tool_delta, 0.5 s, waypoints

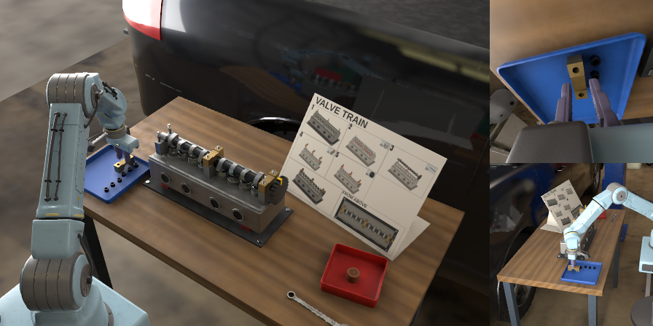R -397 985 1216, 1 100 0, 82 -1 -57, 25. Base. Camera 1030, 0 64 77, 100 0 0

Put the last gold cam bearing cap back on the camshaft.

R500499509500500500500 B500500500
